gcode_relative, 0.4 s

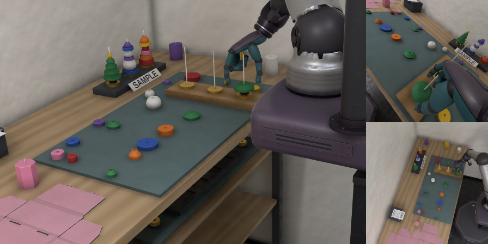R 393 -294 924, -11 25 -96, 91 42 0, 46, tips 15 5 125, 15 88 125, 6 44 74, -10 40 66, -22 39 60. Base. Camera -330 1080 1504, 51 -75 -41, -84 -54 -7

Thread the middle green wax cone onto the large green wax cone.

G91 G1 X26.3 Y51.0 Z39.0 A-1.5 B-0.7 C0.0 S39.5
M100 (thumb) 0.0 3.9 0.0
M100 (index) 0.0 -5.5 0.1
